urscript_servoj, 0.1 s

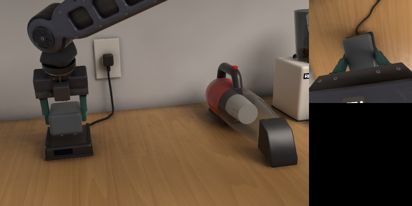R joints -56 53 -4 59 -16 58 61, 763 682 75, 34 0 -94, 0 -100 0, 70. Camera -105 642 366, 94 -18 -30, -20 -98 -3
servoj([-0.9819, 0.9214, -0.0687, 1.0263, -0.2726, 1.0056, 1.0710])
rq_move(93)

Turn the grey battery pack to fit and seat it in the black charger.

servoj([-0.9820, 0.9214, -0.0694, 1.0290, -0.2725, 1.0028, 1.0730])
rq_move(116)
